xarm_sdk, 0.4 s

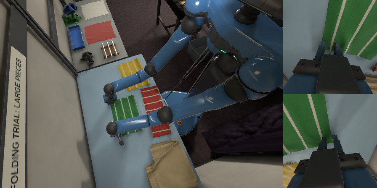R 694 -128 822, 21 0 -98, 98 -2 21, 26. L 692 126 815, 0 -1 -100, -100 3 0, 32. Base. Camera 550 319 1826, -10 -39 -91, -94 34 -4
right.set_servo_cartesian([693.6, -128.2, 821.7, 168.1, -0.3, 88.7])
right.set_gripper_position(232)
left.set_servo_cartesian([691.6, 125.8, 814.9, 179.9, -0.3, -91.6])
left.set_gripper_position(285)
base.move(0.0, 0.0, 0.0)

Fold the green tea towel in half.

right.set_servo_cartesian([714.6, -121.4, 821.3, 168.1, -0.2, 88.7])
left.set_servo_cartesian([694.8, 125.7, 817.9, 180.0, -0.3, -91.6])
left.set_gripper_position(286)
base.move(0.0, 0.1, 0.0)
